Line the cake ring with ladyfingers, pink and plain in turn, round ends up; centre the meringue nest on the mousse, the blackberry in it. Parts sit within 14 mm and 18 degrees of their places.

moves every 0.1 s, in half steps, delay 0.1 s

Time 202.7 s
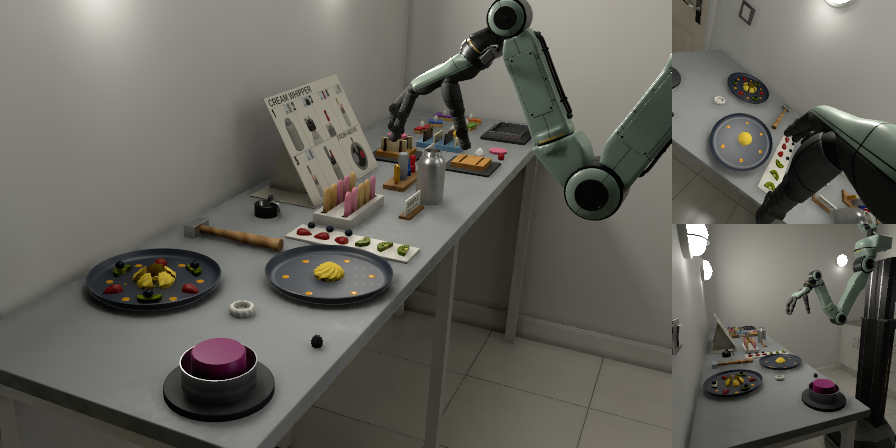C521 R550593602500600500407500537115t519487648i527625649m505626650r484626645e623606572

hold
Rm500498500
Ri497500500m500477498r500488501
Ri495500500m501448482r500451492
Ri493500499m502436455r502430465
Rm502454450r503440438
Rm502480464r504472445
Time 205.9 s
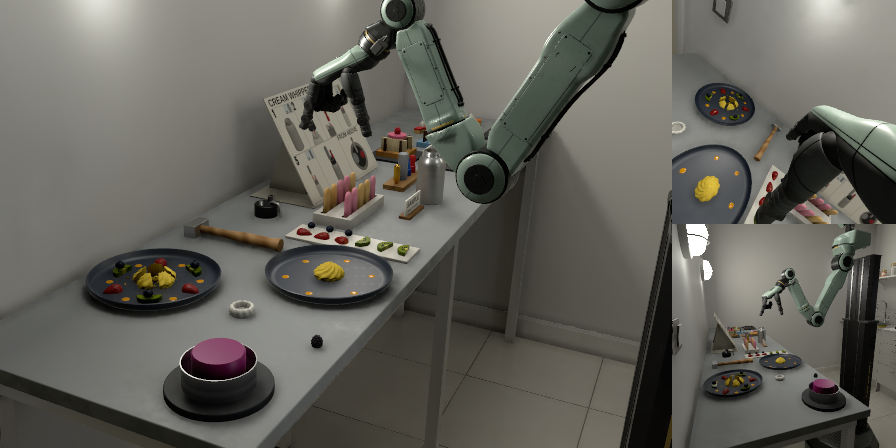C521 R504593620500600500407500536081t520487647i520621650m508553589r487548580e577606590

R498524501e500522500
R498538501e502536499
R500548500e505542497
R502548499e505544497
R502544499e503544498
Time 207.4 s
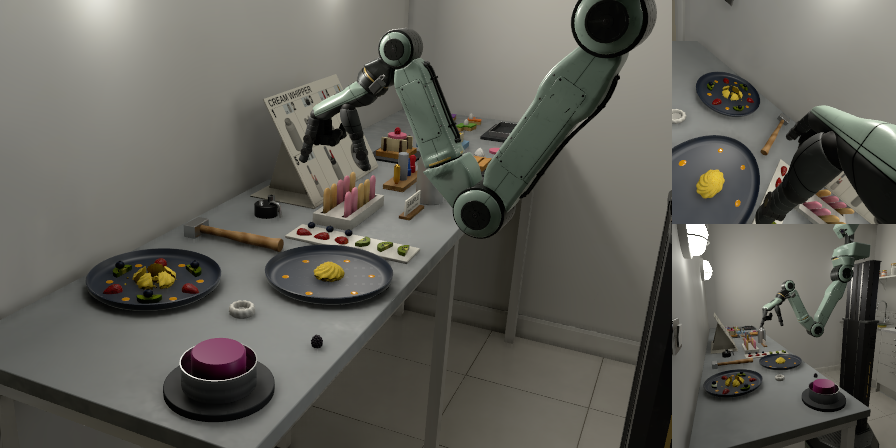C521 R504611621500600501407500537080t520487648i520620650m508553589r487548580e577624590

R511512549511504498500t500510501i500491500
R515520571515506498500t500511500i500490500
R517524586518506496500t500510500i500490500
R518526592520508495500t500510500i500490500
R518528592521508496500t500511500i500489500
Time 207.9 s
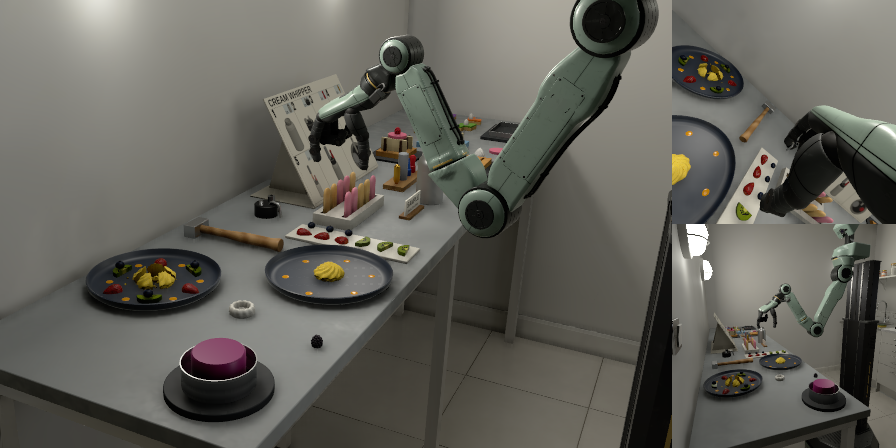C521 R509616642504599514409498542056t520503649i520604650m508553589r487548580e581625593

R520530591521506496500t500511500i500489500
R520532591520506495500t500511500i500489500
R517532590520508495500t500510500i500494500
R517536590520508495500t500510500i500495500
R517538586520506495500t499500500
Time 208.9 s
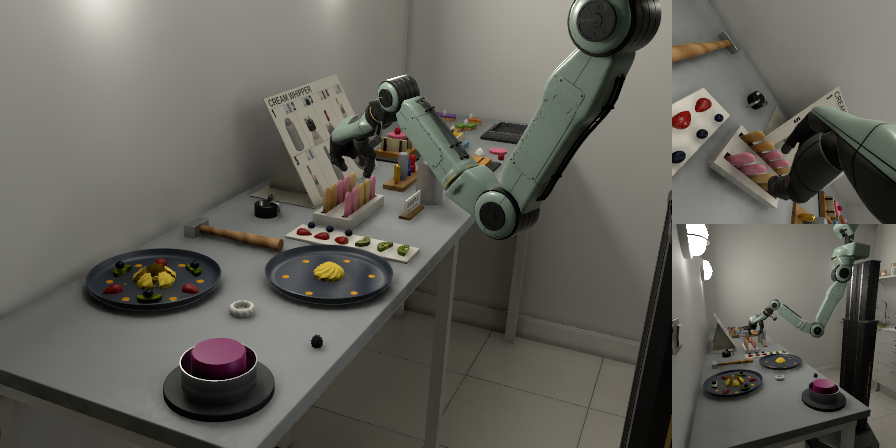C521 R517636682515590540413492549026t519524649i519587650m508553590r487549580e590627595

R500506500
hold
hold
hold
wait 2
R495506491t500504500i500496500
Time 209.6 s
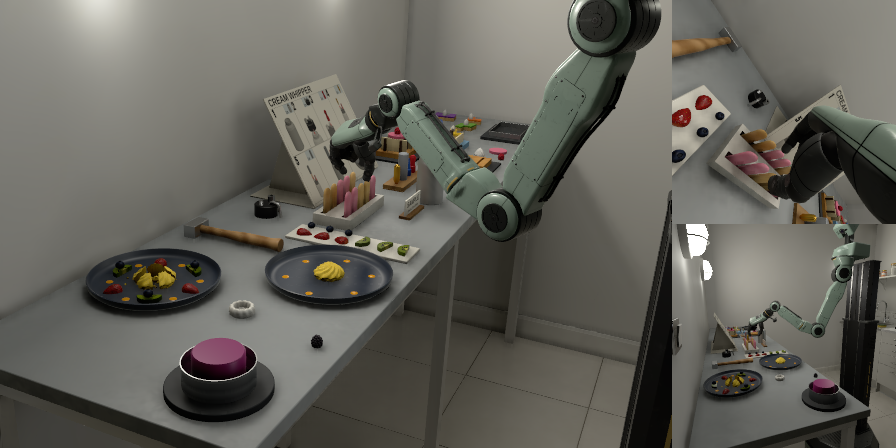C521 R517636682515590540413492549026t519525649i519587650m508553590r487549580e590627594

R488514484t500505500i500494500
R482526478t500505500i501494500
R481534476t500504500i501494500
R488538484t500504500i501494500
R496538493t500504500i500494500
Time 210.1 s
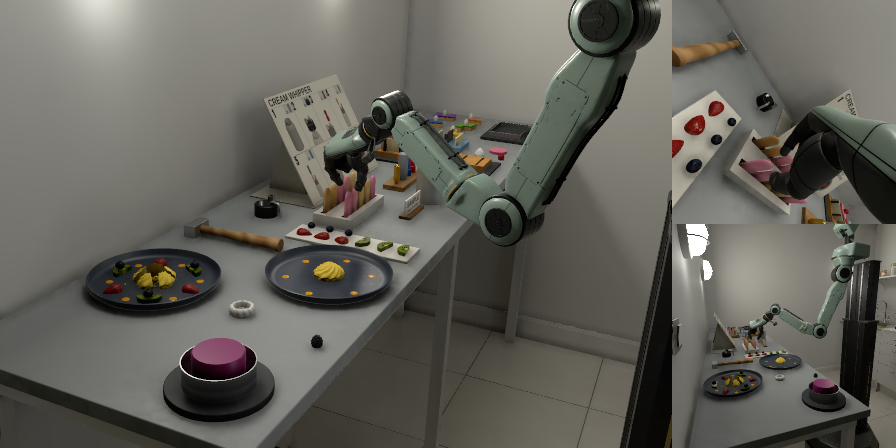C521 R513644677515590541413492549014t520532649i521578650m508553590r487549580e591628590

R500530500t500504500i500494500
R500518500t500504500i501494500
R500508500t500504500i501494500
Rt500504500i501494500
Rt500505500i501494500
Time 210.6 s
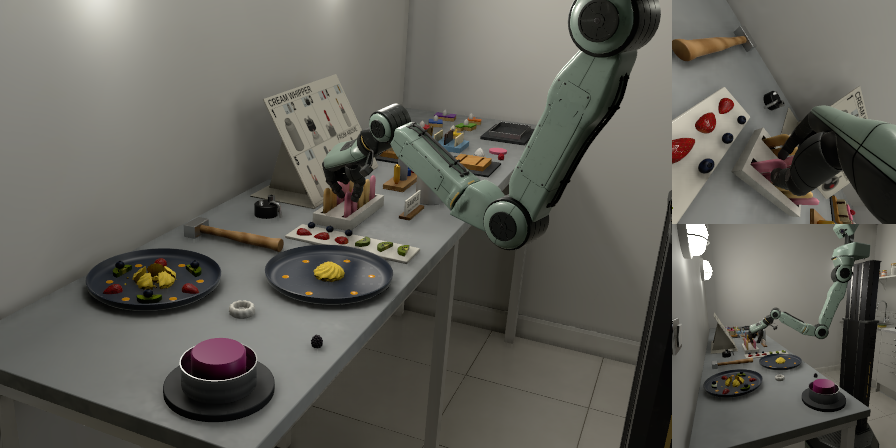C521 R513648677515590540413492549004t520538649i522569651m508553590r487549580e593629589

Rt500505500i501494500
Rt499505500i500494500
Rt500502499i500497499
Rt501505498i501494497m500500498r500500498
Rt501507498i501494497m500499496r500500496
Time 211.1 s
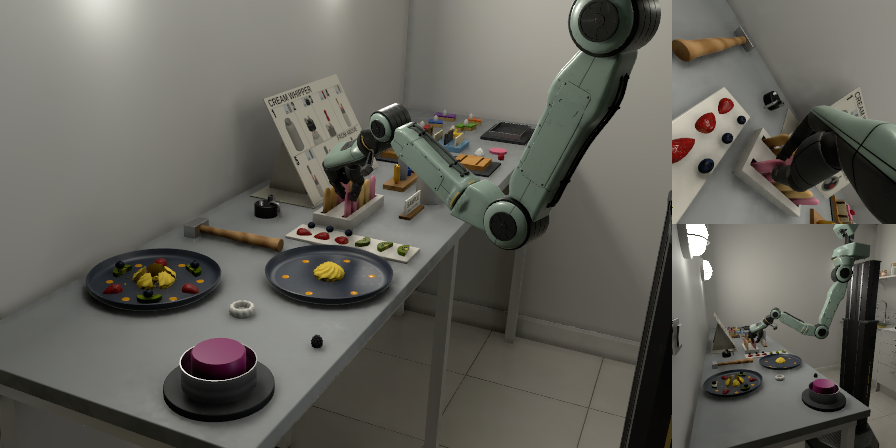C521 R513648677515590540413492549000t520540649i522566650m508553589r487549578e593629589

Rt501508498i501493498
Rm500500496r500500497
R500498500m500500496r500500497
R500484500m500500496r500500497
R500466500m500500496r500500497
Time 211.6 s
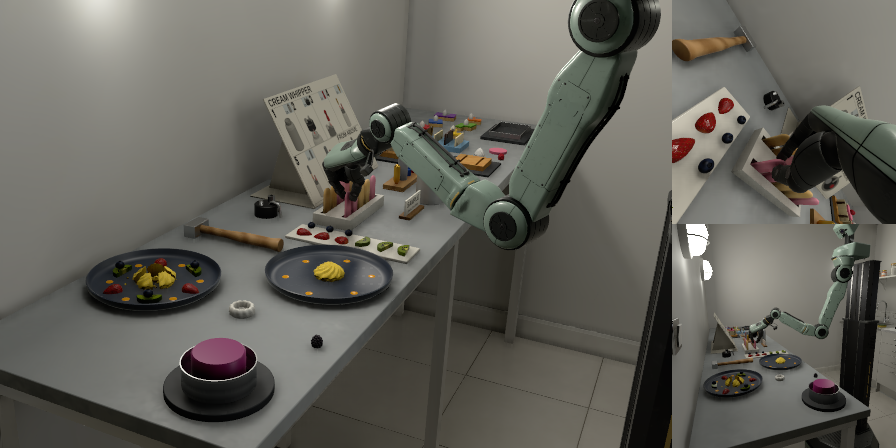C521 R513647677515590541413492549000t520541649i522566651m508552583r487549574e592629589

R500442500m500500496r500501497
R499422498
R496414486499496498500m500501498r500501498
R491420470499492498500
R484442439500484500500
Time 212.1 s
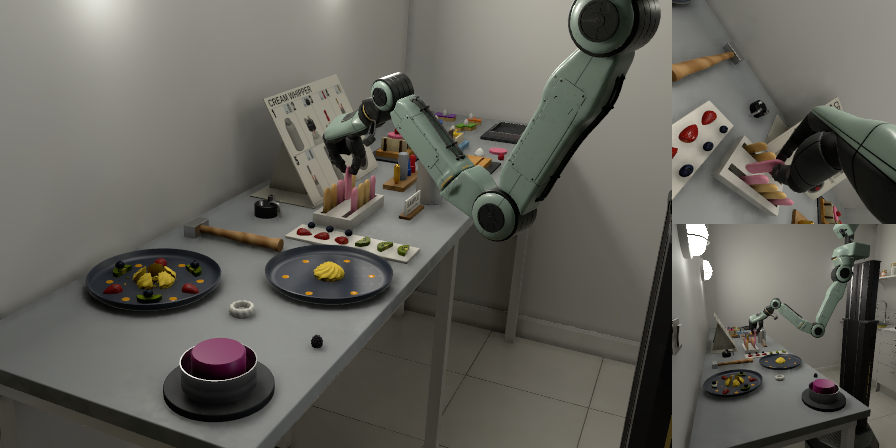C521 R512627674513590541412492546000t520541649i522565650m508553578r487550570e586626594

R478466413500476500500
R475484398499474498500
R475492393499472498500
R475498393497472499500
R472500393497472499500
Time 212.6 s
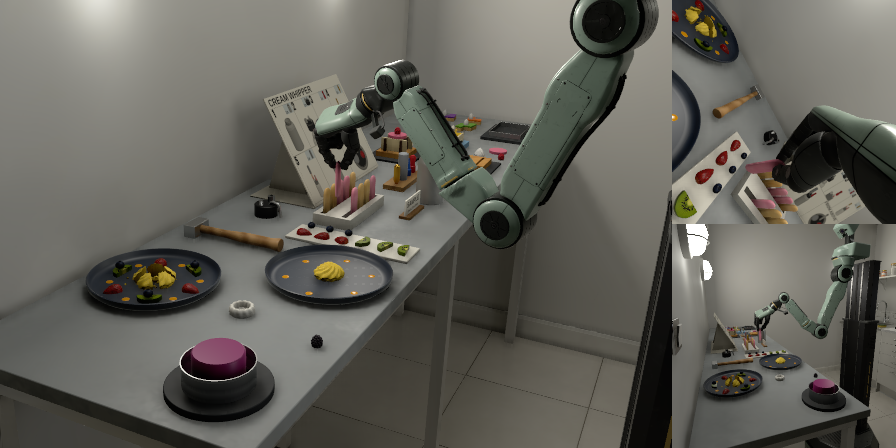C521 R505622647503590543403492524000t520541649i522565650m508553578r487550570e587628586

R472500393498472501500
R472500393500470500500
R474500392499470498500
R474500392497472499500
R472502393498472501500
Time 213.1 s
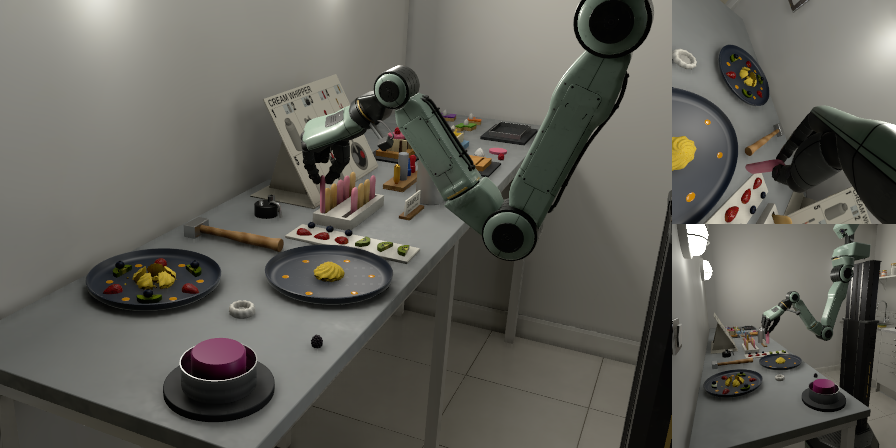C521 R497621618492590543400492497000t520541648i522565650m508553578r487550570e589630578

R472502393498470501500
R472502393497470499500
R473500395497470499500
R473502395498472501500
R472502393498472501500
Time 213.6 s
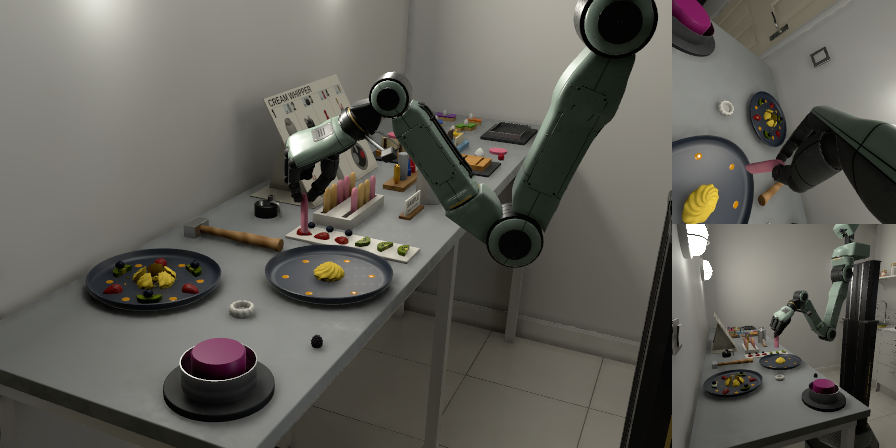C521 R488621585480590539406492468000t520541648i522565650m508553578r487550570e588630571

R473502395497470499500
R473502395497470499500
R472502396498472501500
R472502396498472501500
R473504395498470501500
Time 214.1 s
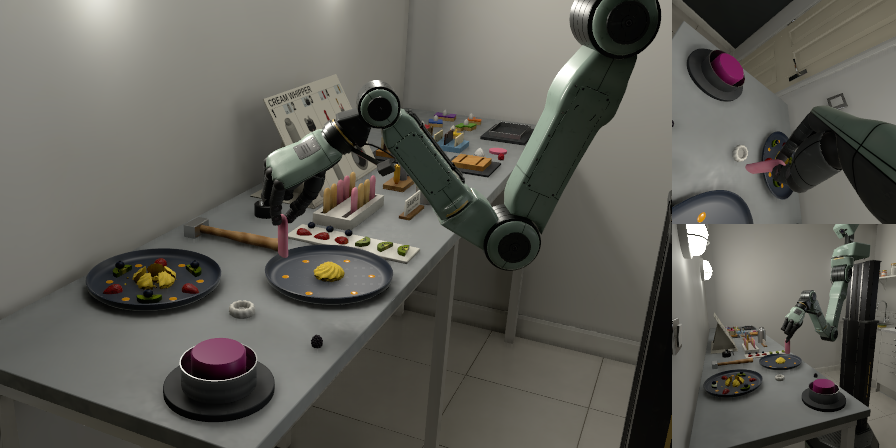C521 R480621556470590531418493443000t520541648i522565650m508553578r487550570e583629565

R472504396498470501500
R472504396497470499500
R472502396498470501500
R472504396498472501500
R473504395498472501500
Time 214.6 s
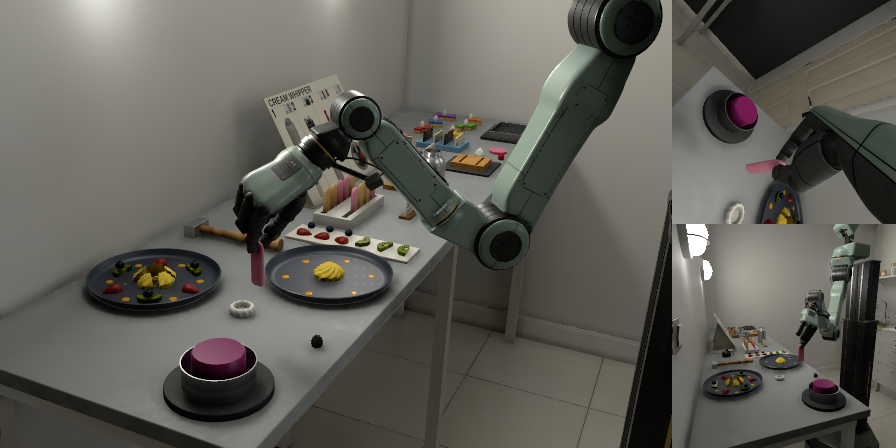C521 R472622530464590523434493425000t520541648i522565650m508553578r487550570e575625558

R474504399498472501500
R475504410497474499500
R480504433497480499500
R488502458498488501500
R496500482
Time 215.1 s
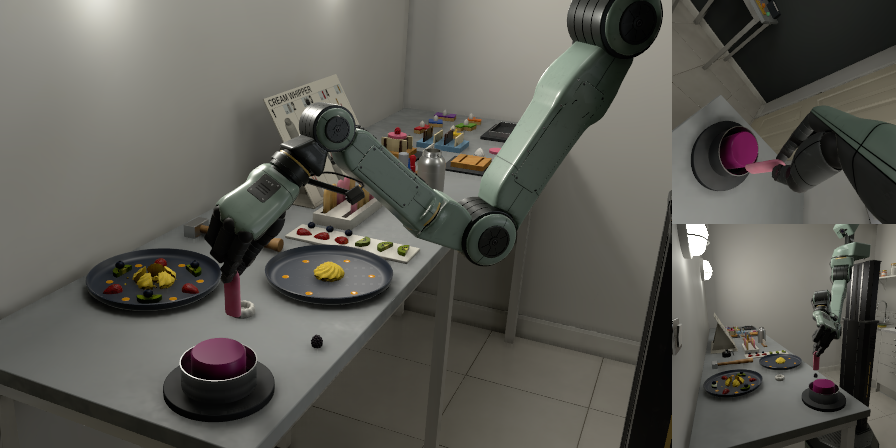C521 R466623508460590515450493413000t520541648i522565650m508553578r487550570e568620551

R500500496498498501500
hold
hold
hold
hold
R500500500
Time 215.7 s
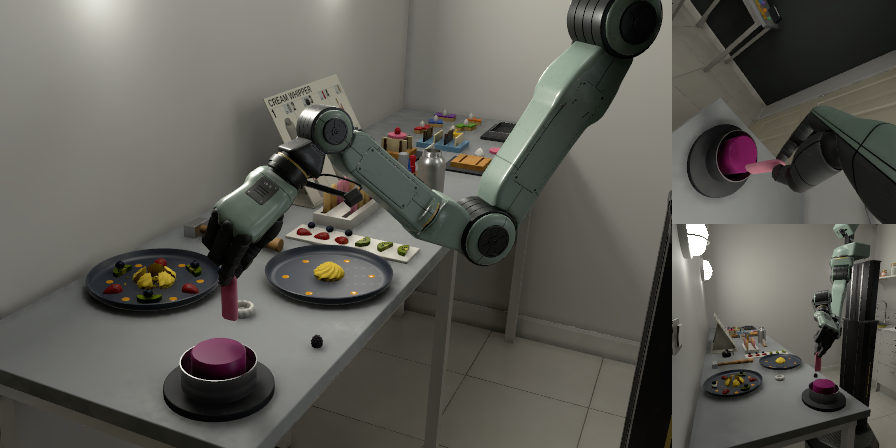C521 R466623508459590514451492413000t520541648i522565650m508553578r487550570e568620551

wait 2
R505498504500502500500
R509498506498506501500
R511502507499506503500
R511504507499506503500
R505514504
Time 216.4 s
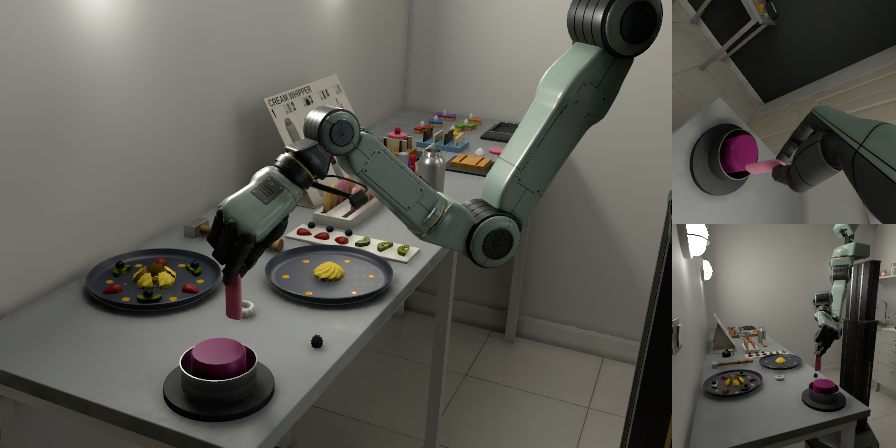C521 R468624509459590516448491415000t520541648i522565650m508553578r487550570e571622552

R501524502
R500536500
R500542500
R499536498
R498524497
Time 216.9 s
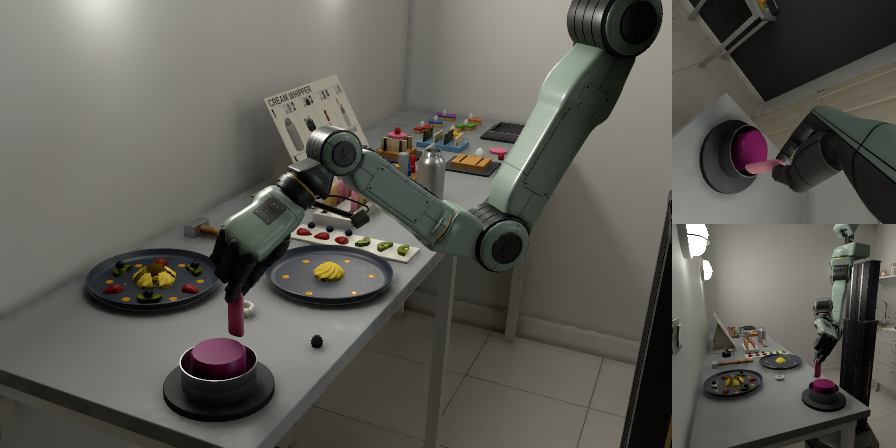C521 R468633509459590516447491416000t520541648i522565650m508553578r487550570e575624553

R500524496
R499528498
R501534502
R502540503
R501536502
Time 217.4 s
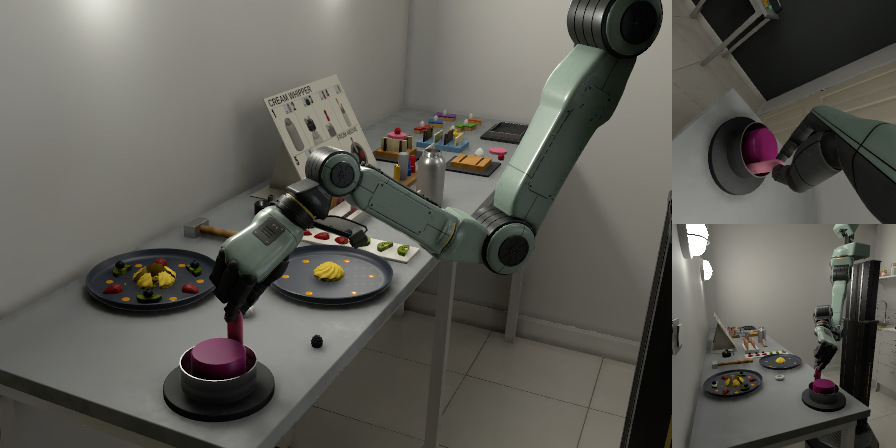C521 R468642509459590516447491416000t520541648i522565650m508553578r487550570e578626554

R501528502
R500516500
R500504500
hold
hold
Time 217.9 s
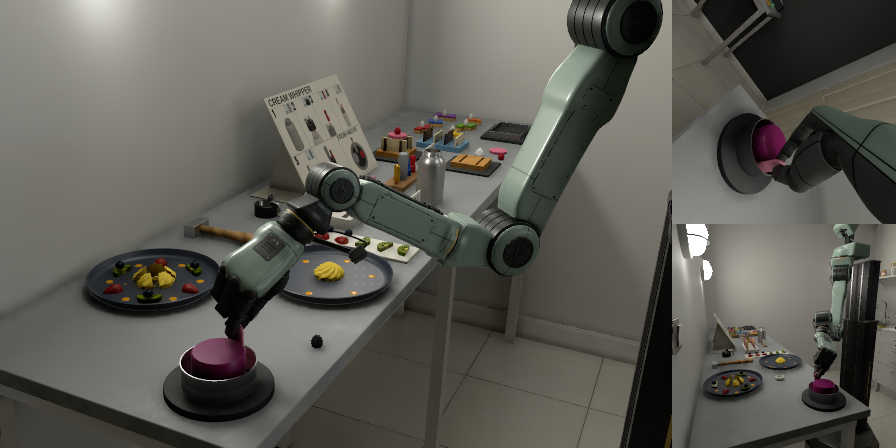C521 R468645509459590516447491416000t520541648i522565650m508553578r487550570e579626555

R500502500t501505499i501495498
R500504500t500502500i500498500
Rt500499500i500501500
hold
Rt500499500i500501500
Rt500499500i500501500
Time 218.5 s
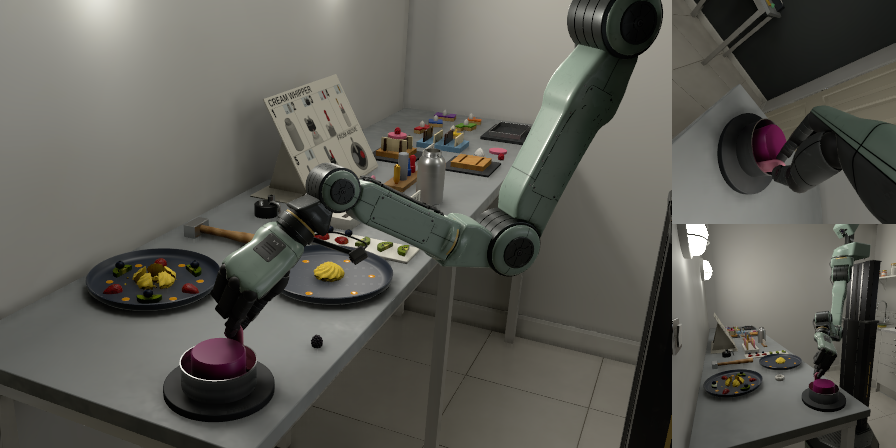C521 R468646509459590516447491416001t519539649i522567651m508553578r487550570e579626555

Rt500497500i499503500
Rt500494500i499508500m500500502r500499503
Rt500491500i498513500m500498505r500499506
Rm500498506r500499507
Rt500496500i499506499m500498505r500499506
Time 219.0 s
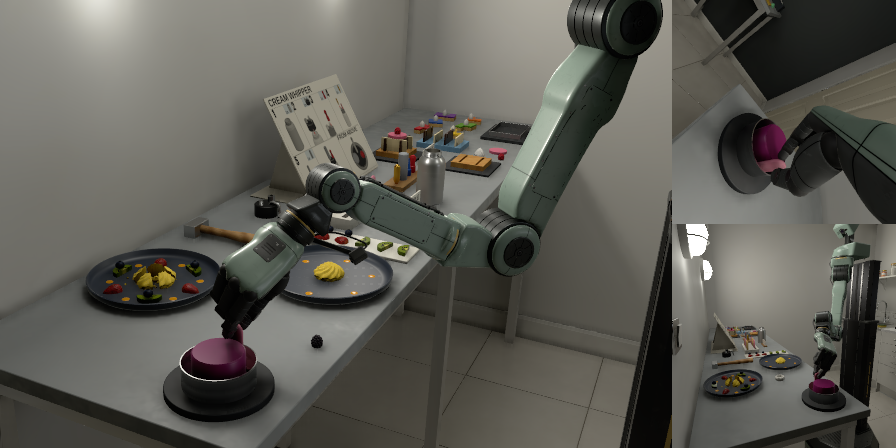C521 R468646509459590516447491416015t519531649i520578651m508552583r487549575e579626555

Rt501500500m500499504
R500490500t501502500m500500503r500500502
R500476500t500502500i500501500m500500503
R501460509500502500500m500501502r500500501
R506446525500506500500m500501502
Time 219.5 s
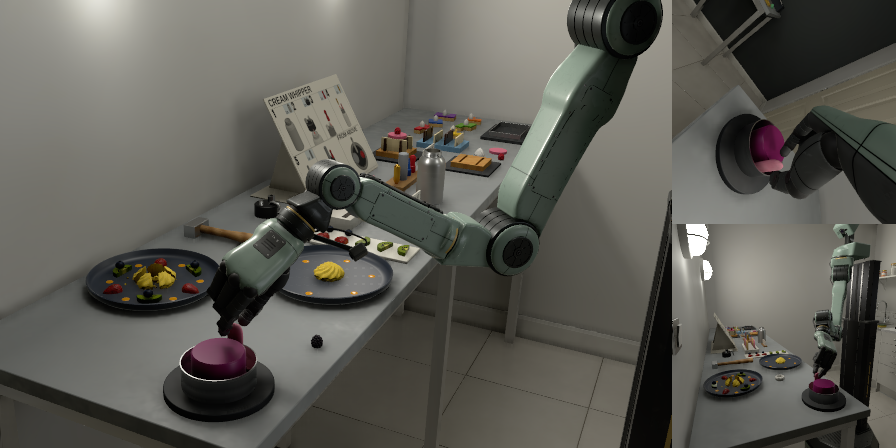C521 R468641510459590516447490416014t519532649i520580650m508551588r487548579e578626554

R510450550500514500500
R513468579500520500500m500501501
R516486596501524497500
R517494602501526497500
R517498602502526499500
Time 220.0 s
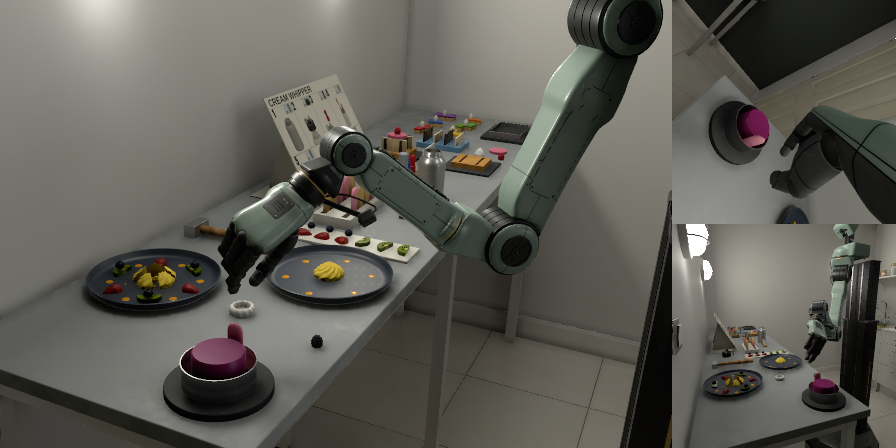C521 R472633528462590522434490426015t519532649i520580650m508552589r487548579e582628560

R517498602502526499500
R517498602502528499500
R516498603502528499500
R517498602502526499500
R516498603502526499500
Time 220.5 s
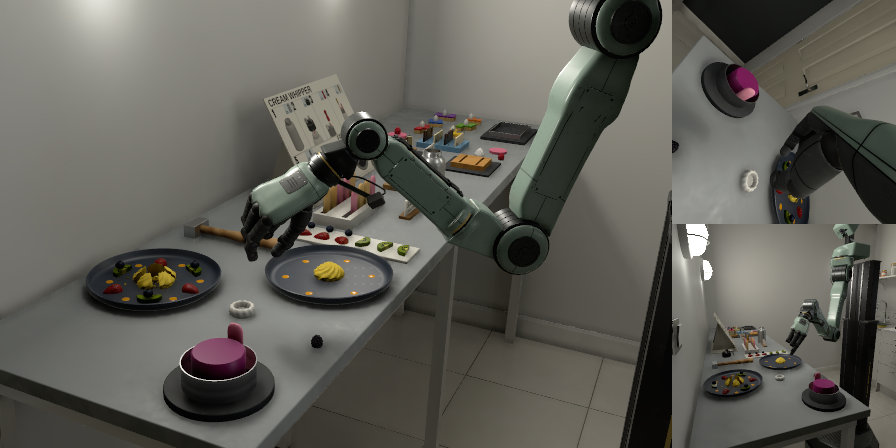C521 R477632557469590530418491444015t519532649i520580650m508552589r487548579e588630566

R516500603502528499500
R517498602502528499500
R517498602503526501500
R516498603503526501500
R516500603502526499500
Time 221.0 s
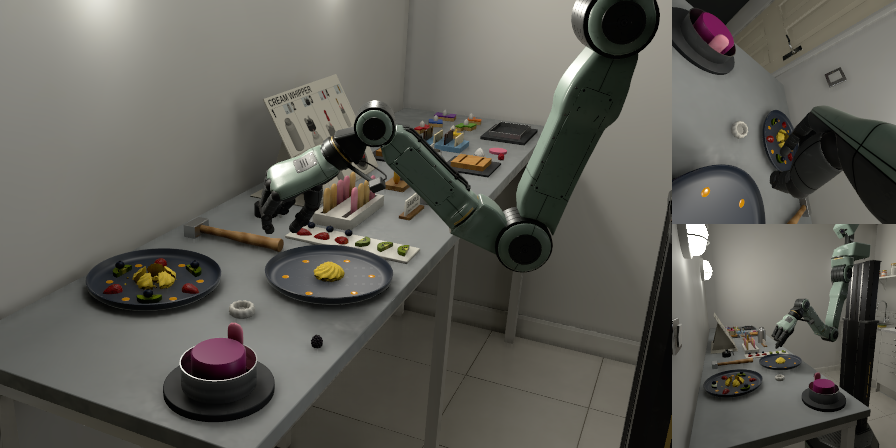C521 R483632585478590537406491466015t519532649i520580650m508552589r487548579e592631571

R517500602502526499500
R516502603502528499500
R516502603502528499500
R516500603502526499500
R516500603502526499500
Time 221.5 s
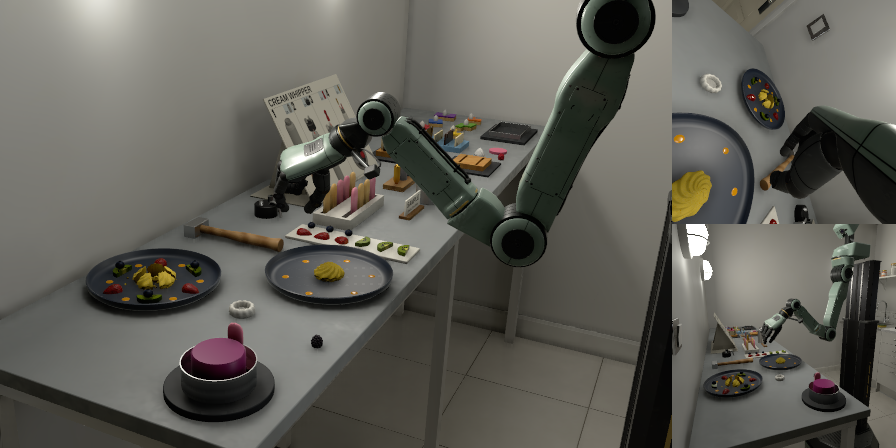C521 R489632617490590542401491494015t519532649i520580650m508552589r487548579e591631577

R516502603502526499500
R517504602502526499500
R516504603502526499500
R515504601501526502500
R515504601501526502500
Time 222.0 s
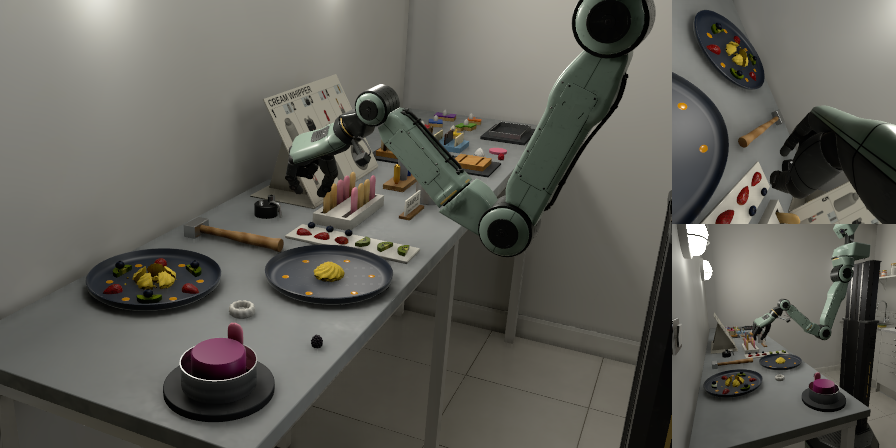C521 R494633646500591542402492519015t519532649i520580650m508552589r487548579e587628585

R516504603502526499500
R516504603502526499500
R516504603502526499500
R514508597503524501500
R513516586503522501500
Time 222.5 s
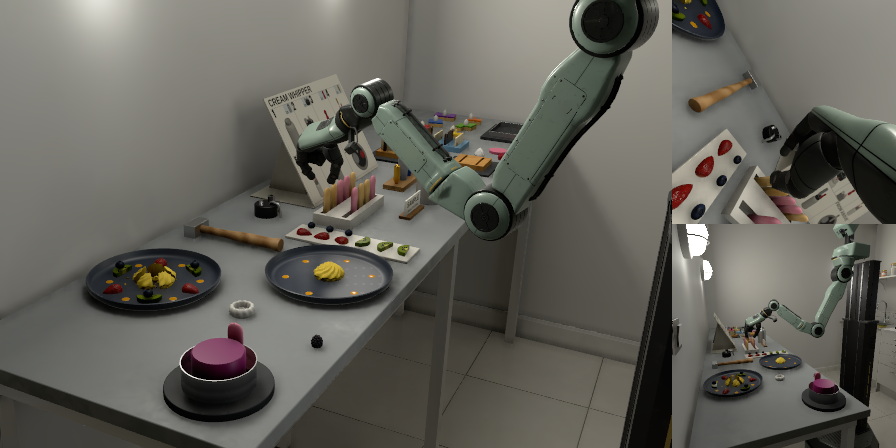C521 R499635674511590541409492542015t519532649i520580650m508552589r487548579e582624595

R510524562500516500500
R504526533500508500500
R501520509503502501500
R500508500
R499502498
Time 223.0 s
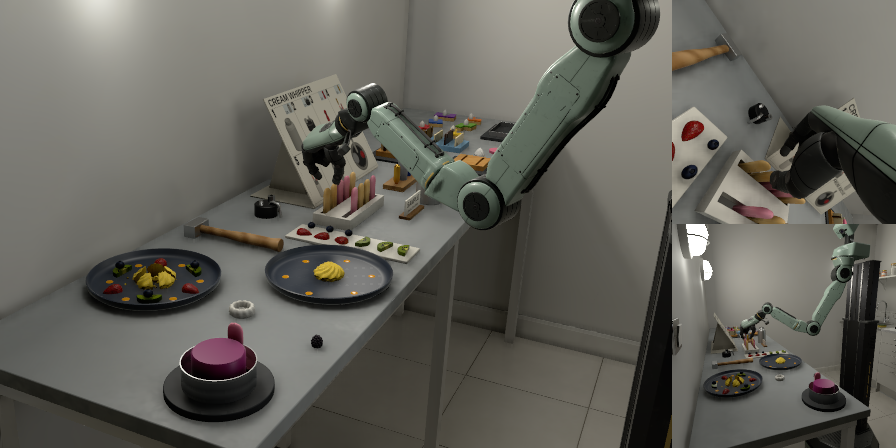C521 R501640683515590540413492549015t519532649i520580650m508552589r487548579e581623598

hold
hold
R499516498t500502500i500499500
R499530498t500505500i500496500
R499534498t500505500
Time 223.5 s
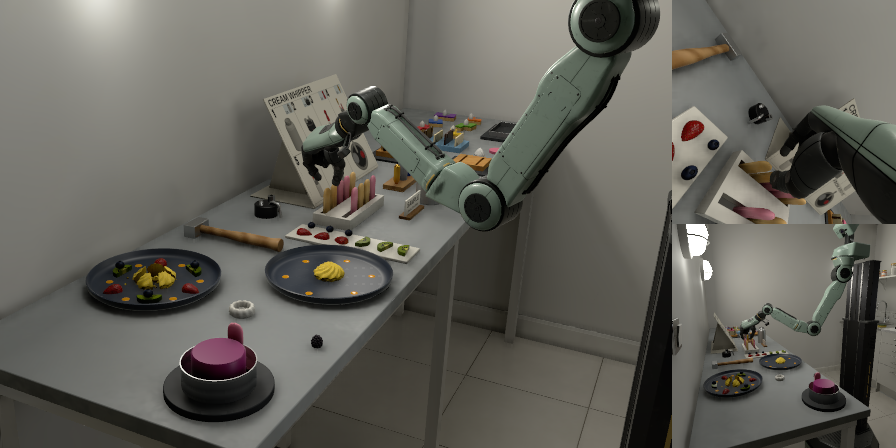C521 R501642683514590540413492549014t519533649i520580650m508552589r487548579e582624597

R500528500t500505500i500496500
R500520500t500504500i500496500
R500510500t500504500i500496500
Rt500504500i501495500
Rt500505500i501495500
